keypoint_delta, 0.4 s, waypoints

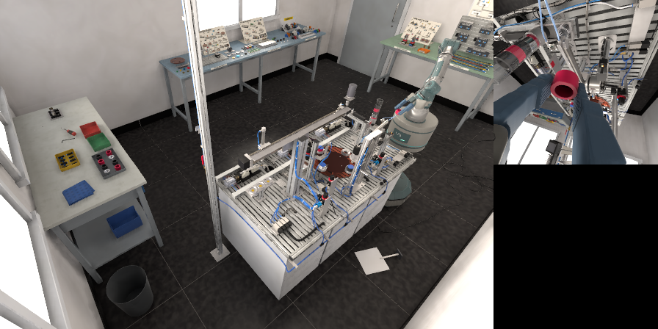R 1122 1089 1727, -58 81 1, 17 14 -98, 37. Base. Camera 2240, 0 68 73, 100 0 0

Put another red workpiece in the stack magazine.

R439433545529506527499502544 B500500500
